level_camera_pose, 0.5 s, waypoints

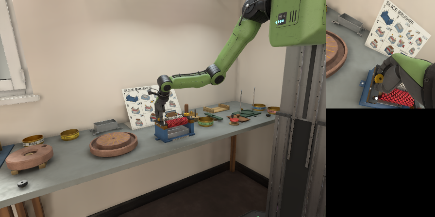R -34 312 1007, 3 99 -10, -26 11 96, 29, tips 15 26 124, 23 70 125, 6 70 125, -10 42 57. Base. Camera 438, -1 25 97, 100 5 0
R492578502503599490474511596029t500500500i500500500m500500500r500500500 B500500500

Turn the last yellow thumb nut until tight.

R493578502492599509406489532030t500498500i500499500r500498508
